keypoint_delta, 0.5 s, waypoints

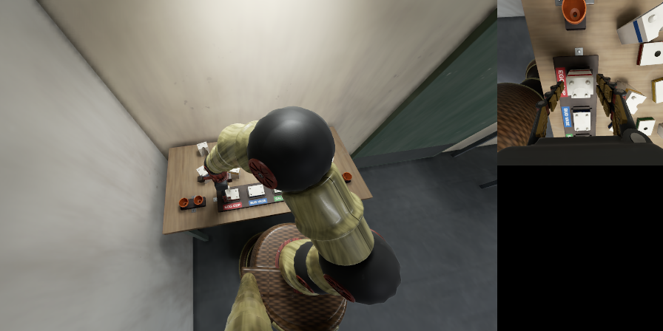R -117 795 300, 0 100 0, -17 0 99, 71. Camera 1722, 0 87 49, 100 0 0

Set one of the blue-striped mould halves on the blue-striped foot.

R455442537515501505486500498
